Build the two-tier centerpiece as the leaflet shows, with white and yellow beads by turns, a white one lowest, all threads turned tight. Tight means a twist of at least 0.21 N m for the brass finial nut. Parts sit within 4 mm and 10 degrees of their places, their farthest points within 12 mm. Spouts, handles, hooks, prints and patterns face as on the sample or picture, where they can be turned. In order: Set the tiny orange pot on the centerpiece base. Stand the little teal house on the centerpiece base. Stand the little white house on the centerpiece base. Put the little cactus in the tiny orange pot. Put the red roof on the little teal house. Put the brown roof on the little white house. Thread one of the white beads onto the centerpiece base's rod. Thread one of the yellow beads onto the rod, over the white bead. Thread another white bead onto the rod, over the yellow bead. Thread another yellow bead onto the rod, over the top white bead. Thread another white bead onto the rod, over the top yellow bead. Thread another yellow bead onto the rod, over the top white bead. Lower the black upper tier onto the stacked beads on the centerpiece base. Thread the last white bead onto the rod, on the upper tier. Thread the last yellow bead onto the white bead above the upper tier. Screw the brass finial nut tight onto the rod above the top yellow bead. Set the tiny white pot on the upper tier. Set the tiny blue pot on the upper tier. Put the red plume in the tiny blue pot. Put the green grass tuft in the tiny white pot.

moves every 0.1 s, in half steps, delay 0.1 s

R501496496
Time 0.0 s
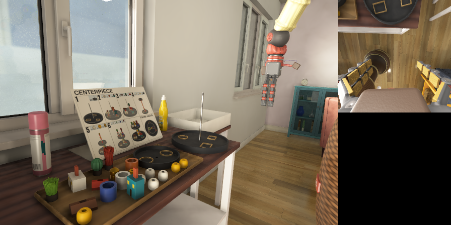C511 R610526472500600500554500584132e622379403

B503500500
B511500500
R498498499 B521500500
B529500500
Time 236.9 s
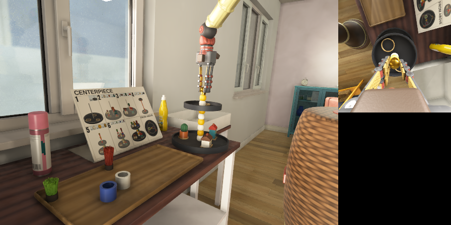C511 R544514512500600500443500582030e584394428

R503496495498614499500
R503496495498612499500
R503496495499612498500
R503496495498612499500
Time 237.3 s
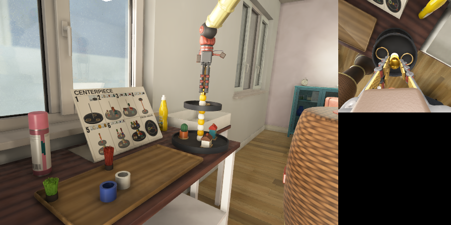C511 R544515512499600500522500598030e584394428

R503496495498612499500
R503496495498612499500
R502496494498612499500
R502496494500612500500
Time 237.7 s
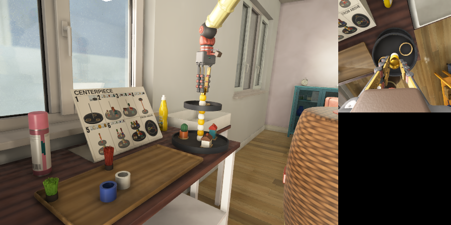C511 R544515512500600500581500559030e584394428

R502496494500612500500
R502496494500614500500
R502496494498614499500
R502496494498612499500
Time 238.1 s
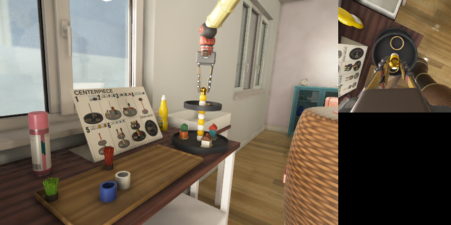C511 R544515512500600500596500471030e584394428

R502496494500612500500
R502496494500612500500
R502496494500612500500
R501496496498612499500
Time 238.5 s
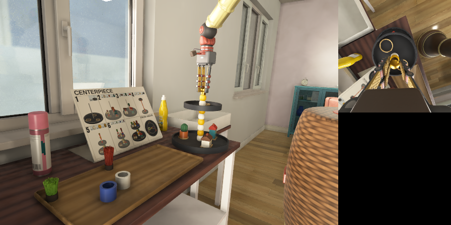C511 R544515512500600500553500415030e584394428

R501496496498612499500
R501496496498612499500
R501496496498614499500
R501496496500606500510
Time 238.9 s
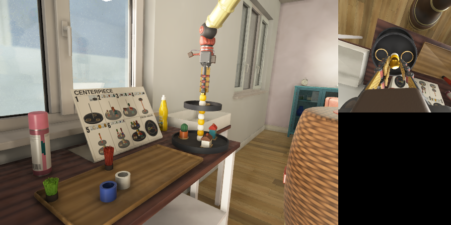C511 R544515512500600500474500403030e584394428

R501496496500566500509
R501496496498526499500
hold
R501496496500500500500
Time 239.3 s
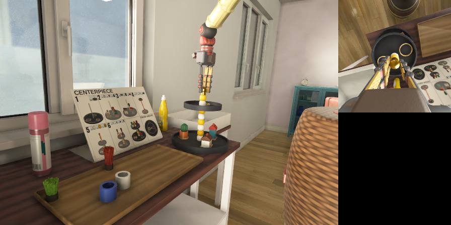C511 R544515512500600500423500436030e584394428

hold
R501496496500492500500
R501496496500454500500
R501496498500412500500
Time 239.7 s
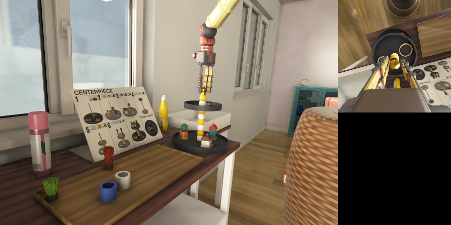C511 R544515512500600500424500435039e584394428

R501496496500392500500
R501496496500388500500
R501496496499388502500
R501496496499388502500
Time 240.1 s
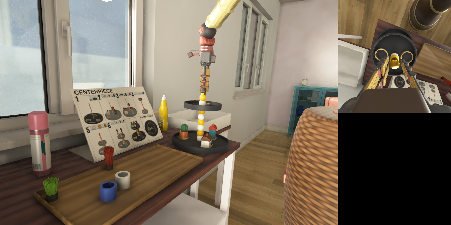C511 R544515512500600500485500401039e584394428

R501496496502388501500
R501496496502386501500
R501496496500386500500
R501496498500388500500
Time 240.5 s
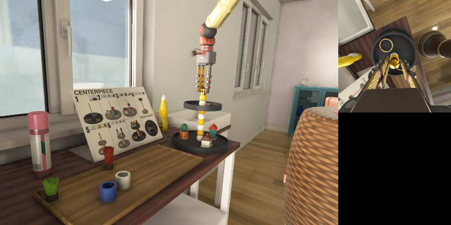C511 R544515512500600500563500422039e584394428

R501496498500388500500
R501496498500388500500
R501496496500388500500
R501496496500388500500
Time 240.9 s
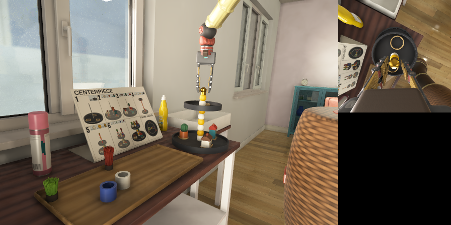C511 R544515512500600500600500493039e584394428

R501496496499388502500
R501496498499388502500
R502496499502388501500
R503496497502388501500
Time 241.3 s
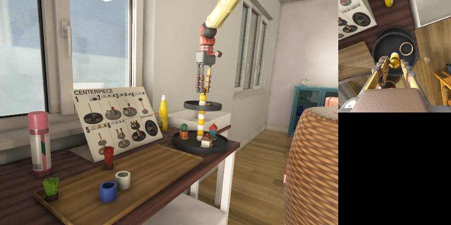C511 R544515512500600499573501568039e584394428

R501496496500388500500
R501496496500388500500
R499496498502388501500
R501496496502388501500
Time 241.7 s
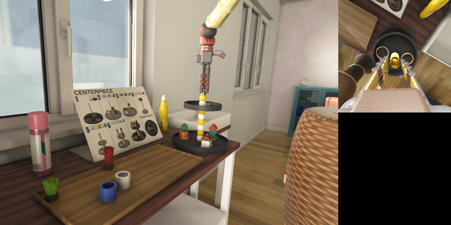C511 R544515512500600500500500600039e584395428

R501496496500388500500
R501496496500388500500
R501496498500388500500
R501496496500386500500
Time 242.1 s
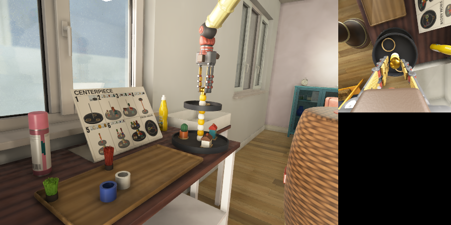C511 R544515512500600500434500575039e584394428

R501496496499388502500
R501496496499396502488
R501496498502434501500
R501496496502474501500
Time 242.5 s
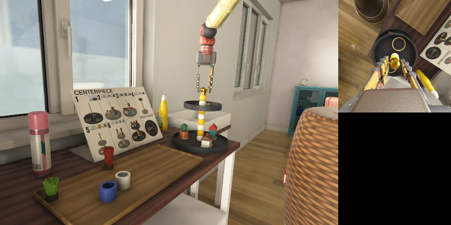C511 R544515512500600499400500494039e584395428

Re491502510
R501496496
hold
hold
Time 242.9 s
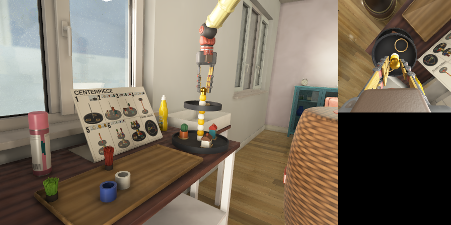C511 R544515512500600500402500483032e584394428

hold
hold
hold
R501496498500546500500
R501496498500592500500
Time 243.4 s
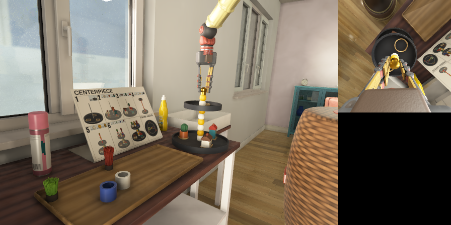C511 R544515512500600500401500483030e584394428

R501496498500610500500
R502496499500612500500
R502496499498612499500
R503496497498612499500
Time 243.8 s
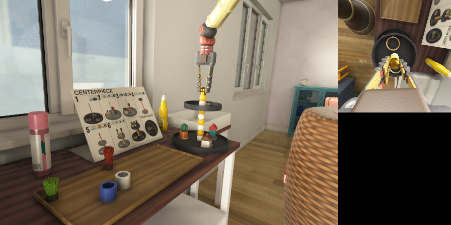C511 R544515512500600500410500544030e584394428

R503498497501612498500
R503498497501612498500
R505498497498612499500
R505498495498614499500
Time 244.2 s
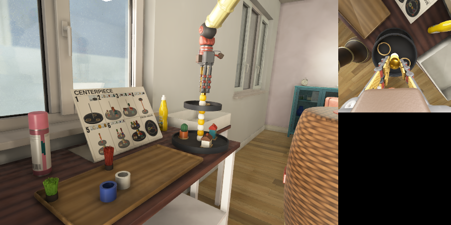C511 R544515512500600501471499596030e584394428

R505498495498614499500
R503498495498612499500
R504498493498612499500
R504498493498612499500
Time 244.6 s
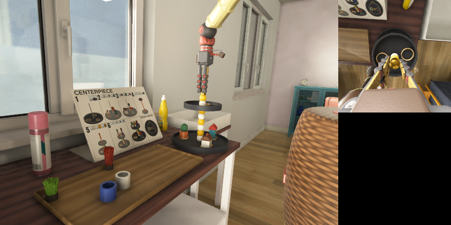C511 R544515512500600501559500581030e584394428

R504498493498612499500
R504498493498612499500
R502498492498612499500
R502498492498612499500
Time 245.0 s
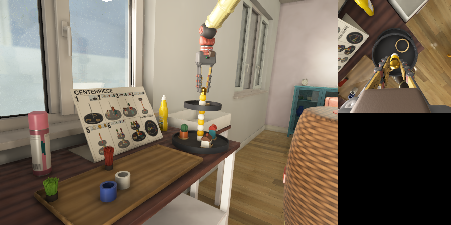C511 R544515512500600501599500512030e584394428

R502498492498612499500
R502498492498612499500
R502498492500614500500
R500498494500614500500
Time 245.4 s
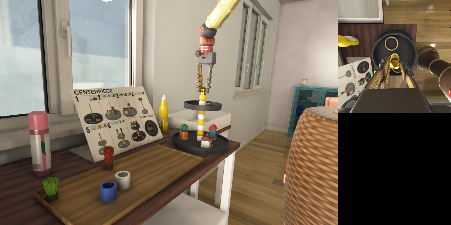C511 R544515512500600500576500435030e584394428

R500498494500612500500
R500498494500612500500
R500498494500612500500
R499498496500612500500
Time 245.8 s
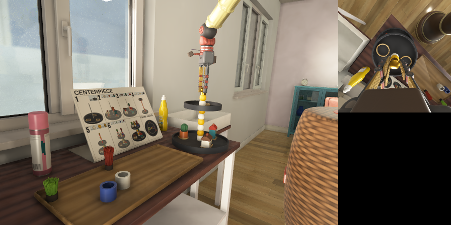C511 R544515512500600500504500400030e584394428

R499498496500612500500
R499498496500606500510
R499498496500568500509
hold
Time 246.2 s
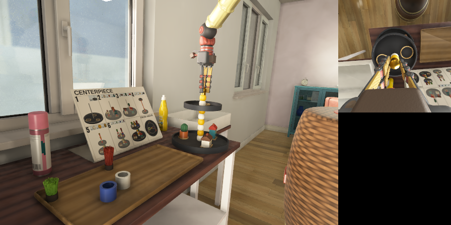C511 R544515512500600500431500428030e583394428

hold
hold
R501496498
hold
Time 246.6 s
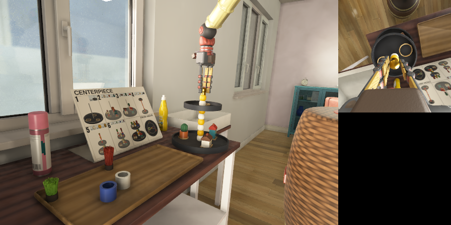C511 R544515512500600500423500436034e583394428

hold
R503496497500494500500
R501496496500456500500
R501496496499412502500
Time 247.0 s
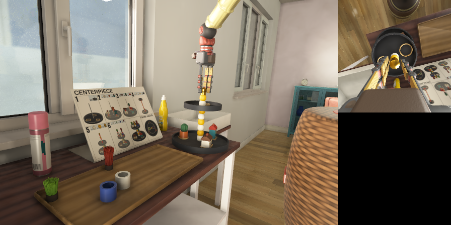C511 R544515512500600500424500434039e583394428

R501496496499390502500
R501496496500388500500
R501496496502388501500
R501496496502388501500
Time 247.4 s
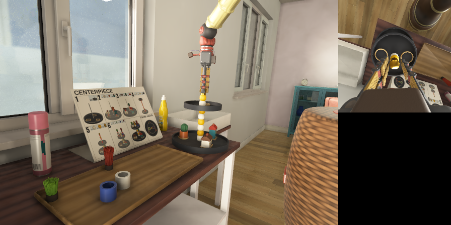C511 R544515512500600500476500403039e584394428

R501496496500388500500
R501496498500388500500
R501496498500388500500
R501496496500388500500
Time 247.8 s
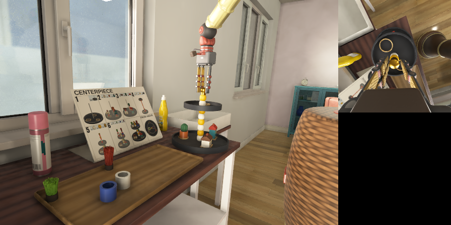C511 R544515512500600500563500422039e584394428

R501496496500388500500
R501496496500388500500
R501496496500388500500
R501496496500388500500
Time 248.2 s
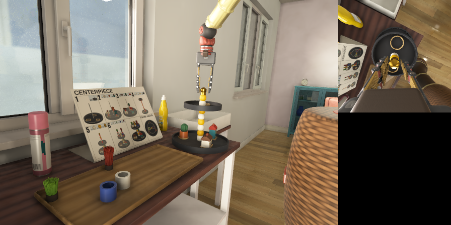C511 R544515512500600500600500493039e584394428

R501496498499388502500
R501496498499388502500
R502496499502388501500
R501496496502386501500
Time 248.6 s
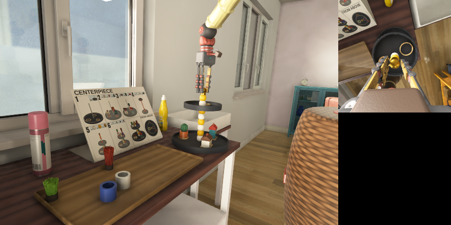C511 R544515512500600499573501568039e584395428

R501496496500386500500
R501496496500388500500
R501496498502388501500
R501496496502388501500
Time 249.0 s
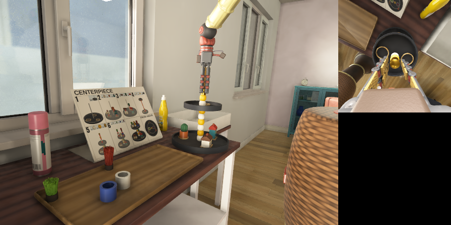C511 R544515512500600500509500600039e584395428

R501496496500388500500
R501496496500388500500
R501496498500388500500
R501496496500388500500
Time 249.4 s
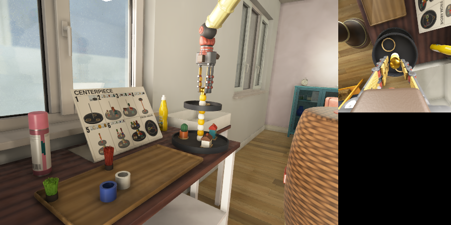C511 R544515512500600500426500568039e584395428

R499496496499388502500
R501496496499396502500
R501496498502434501500
R501496496502474501500
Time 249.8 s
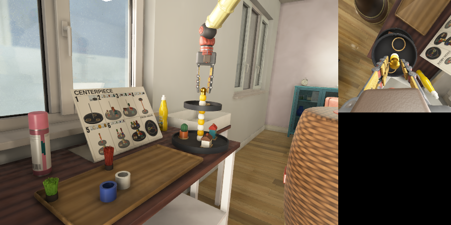C511 R544515512500600499400500503039e584395428

R501496496
R501496496500500500487
hold
hold
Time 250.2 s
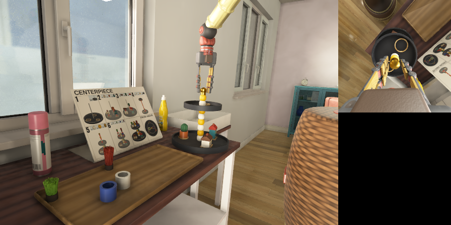C511 R544515512500600500402500482039e584395428

hold
hold
hold
hold
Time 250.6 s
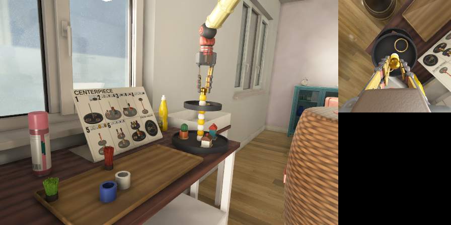C511 R544515512500600500402500483030e584395428

hold
R502496499500546500500
R502496499500592500500
R502496499500612500500
R503496497500612500500
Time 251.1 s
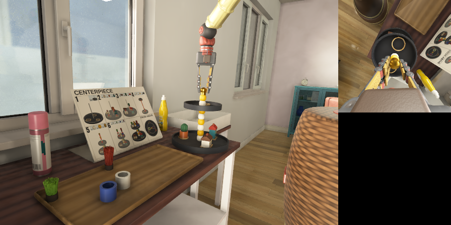C511 R544515512500600500401500514029e584395428

R503496497500612500500
R503496497500612500500
R503496497500614500500
R501496496500496500500
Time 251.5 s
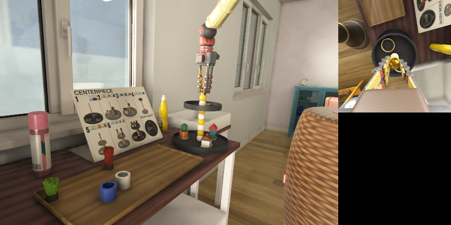C511 R544515512500600500443500582029e584394428

hold
hold
hold
hold
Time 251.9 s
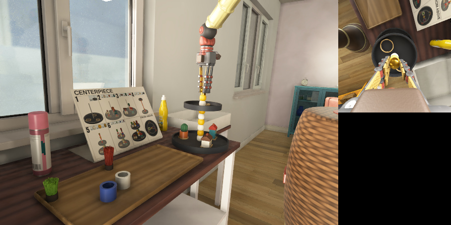C511 R544515512500600500442500581029e584395428

R501496496500498500490
hold
hold
hold
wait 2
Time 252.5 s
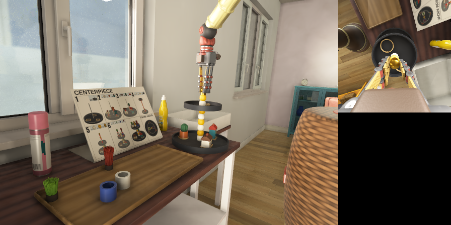C511 R544515512500600500441500581029e584395428

hold
R501498496500502500500
R501502496500506500500
R501504496500512500500
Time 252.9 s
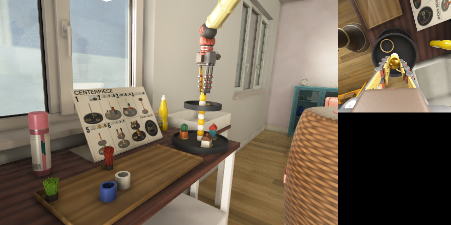C511 R544515512500600500441500581029e584395428

R501504496500518500500
R501504496500522500500
R501504496500524500500
R501504496500524500500
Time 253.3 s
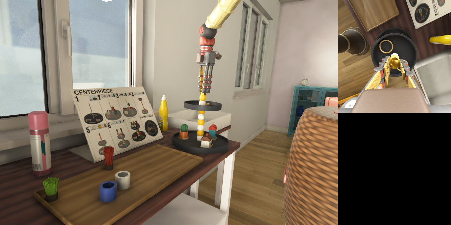C511 R544515512500600500451500587029e584395428

R501504496500524500500
R501504496500524500500
R501504496500524500500
R501504496500520500500
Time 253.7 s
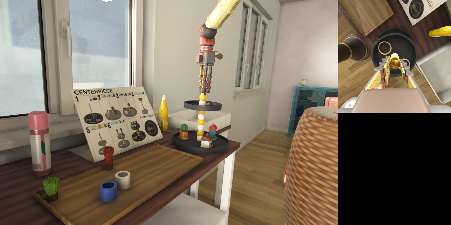C511 R544515512500600500465500594029e584395428

R501504496500516500500
R502504494500512500500
R502504494500510500500
R502504494500512500500
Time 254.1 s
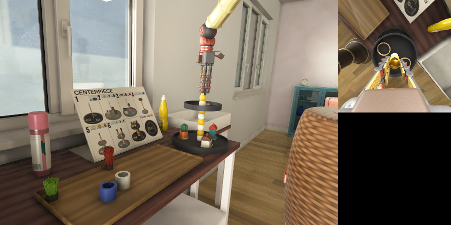C511 R544515512500600500474500597029e584395428

R502504494500512500500
hold
R502504494500506500500
hold
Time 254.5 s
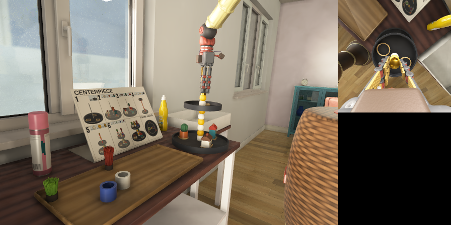C511 R544515512500600500478500598029e584395428

hold
R500500494500502500500
R500496494500500500511
hold
hold
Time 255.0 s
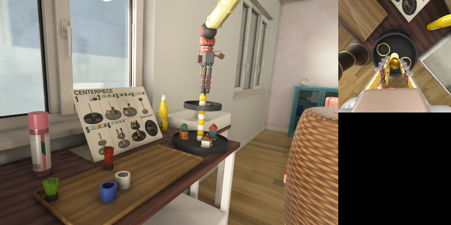C511 R544515512500600500479500598029e584395428

hold
hold
hold
hold
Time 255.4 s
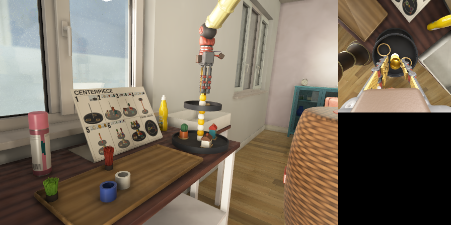C511 R544515512500600500479500598039e584395428

R502496501
hold
hold
hold
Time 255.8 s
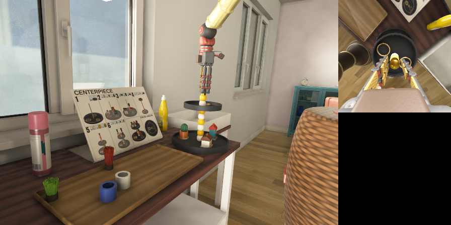C511 R544515512500600500479500598040e584395428

R501476496
R502454494500500500515
R496432491
R491428479500502500500
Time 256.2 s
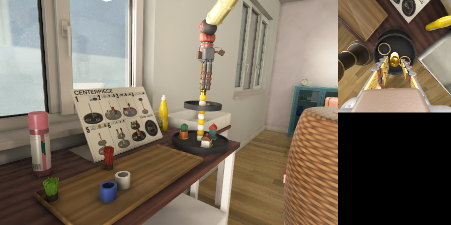C511 R544511512500600500479500598040e584393426

R473444455500508500500
R457470430500512500500
R445502413500514500500
R441520410500514500500
